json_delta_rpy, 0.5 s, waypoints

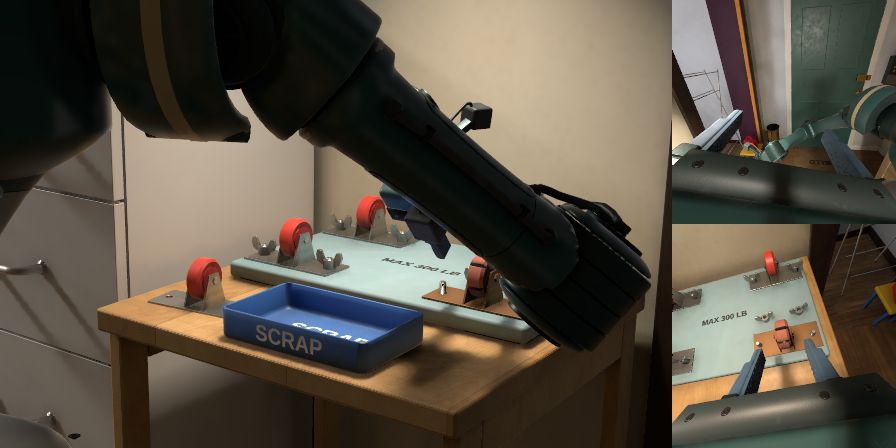R 520 -326 96, 63 -24 -74, -36 -93 -1, 55. L 400 -85 470, -26 -96 -7, -93 27 -26, 110. Base. Camera -588 -463 398, 94 24 -24, 25 -97 1

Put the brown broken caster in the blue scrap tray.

{"right": {"position": {"x": 35.7, "y": -16.1, "z": -40.8}}}
